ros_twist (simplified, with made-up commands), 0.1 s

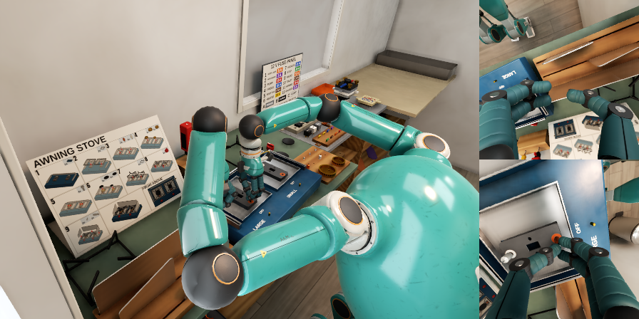R 408 179 112, -8 0 -100, -99 6 8, 0, tips 0 -5 144, 12 7 146, -12 4 145. L 331 391 224, 0 0 -100, 25 97 0, 20, tips 0 19 129, 12 -18 131, -12 -18 131. Base. Camera -137 725 752, 62 -56 -55, -64 -76 5

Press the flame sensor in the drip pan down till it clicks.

right_twist: {linear: {x: 0.007, y: 0.004, z: -0.032}, angular: {x: 0.00, y: 0.00, z: 0.00}}
right_gripper: {position: 0.000}
right_thumb: {thumb_x: 0.000, thumb_y: 0.000, thumb_z: 0.000}
right_index: {index_x: 0.000, index_y: 0.000, index_z: 0.000}
right_middle: {middle_x: 0.000, middle_y: 0.000, middle_z: 0.000}
left_twist: {linear: {x: 0.000, y: 0.000, z: 0.000}, angular: {x: 0.00, y: 0.00, z: 0.00}}
left_gripper: {position: 0.021}
left_thumb: {thumb_x: 0.000, thumb_y: 0.000, thumb_z: 0.000}
left_index: {index_x: 0.000, index_y: 0.000, index_z: 0.000}
left_middle: {middle_x: 0.000, middle_y: 0.000, middle_z: 0.000}
cmd_vel: {linear: {x: 0.000, y: 0.000}, angular: {z: 0.00}}
